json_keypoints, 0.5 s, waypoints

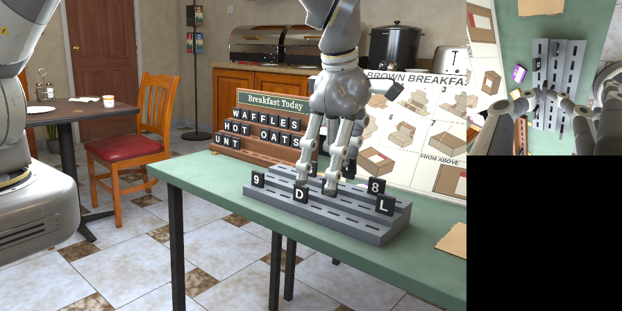R 598 -280 134, 33 -2 -94, -94 6 -33, 6, tips 0 -16 176, 30 113 166, 0 13 178, -30 111 167. Base. Camera -73 -571 340, 72 63 -29, 66 -75 1
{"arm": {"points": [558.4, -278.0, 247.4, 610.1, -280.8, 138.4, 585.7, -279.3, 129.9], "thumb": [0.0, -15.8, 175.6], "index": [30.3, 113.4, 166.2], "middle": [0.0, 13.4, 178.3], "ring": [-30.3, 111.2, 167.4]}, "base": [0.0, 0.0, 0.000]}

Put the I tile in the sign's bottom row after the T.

{"arm": {"points": [593.7, -183.8, 274.2, 641.7, -186.5, 163.8, 622.8, -185.2, 157.4], "thumb": [0.0, -14.1, 174.9], "index": [30.3, 115.1, 165.2], "middle": [0.0, 8.2, 176.3], "ring": [-30.3, 110.6, 167.5]}}
